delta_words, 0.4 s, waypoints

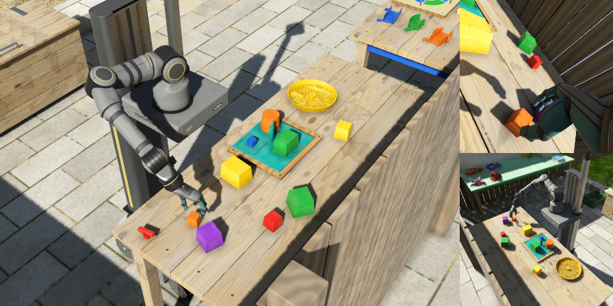R -133 1271 1076, 0 100 0, 92 0 -38, 42, tips 13 12 105, 18 67 106, 3 67 106. Base. Camera 1335, -1 69 72, 100 2 0

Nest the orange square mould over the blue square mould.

R down 21 tipaway 0 close 2t500503500i500497500m500497500 B500500500
